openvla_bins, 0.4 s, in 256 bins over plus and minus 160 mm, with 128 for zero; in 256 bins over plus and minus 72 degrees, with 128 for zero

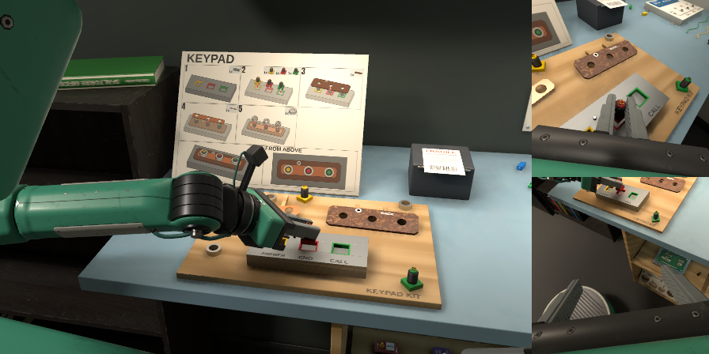R 233 144 439, -35 32 88, 88 -22 43, 110. L 69 85 806, 80 23 56, 44 41 -80, 14. Camera 523, -3 -89 -46

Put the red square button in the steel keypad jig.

128 128 128 128 128 128 255 129 132 130 128 128 128 1
